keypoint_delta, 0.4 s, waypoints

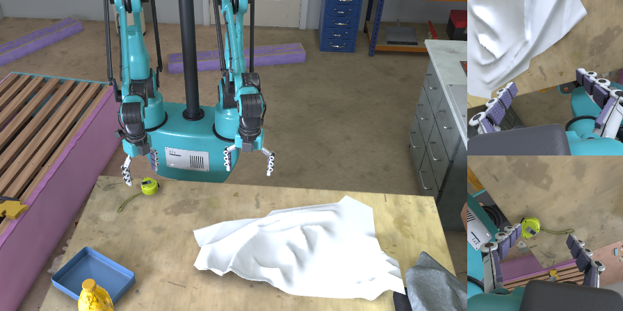R -316 1174 1301, 0 100 -1, -70 -1 -71, 95. L 44 1098 1233, 0 100 0, -98 0 18, 116. Camera 1291, 0 64 77, 100 0 0

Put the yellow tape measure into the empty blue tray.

R507538546478499519522500485 L500500500500501500500500500
